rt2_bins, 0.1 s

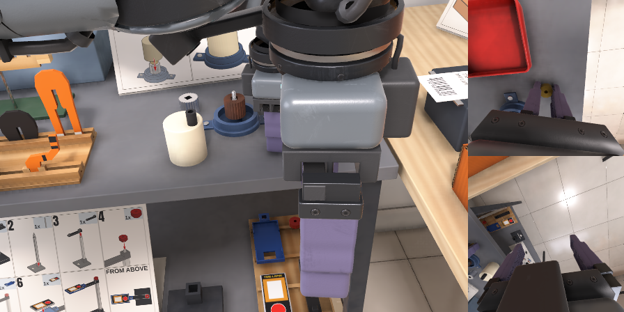R 519 -129 179, 0 0 -100, 0 -100 0, 94. L 472 206 15, 0 0 -100, -13 -99 0, 23. Base. Camera 503 -359 409, -14 79 -60, 99 12 -8

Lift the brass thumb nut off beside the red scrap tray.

0 128 128 128 128 128 128 0 128 128 128 128 128 128 141 128 128 128
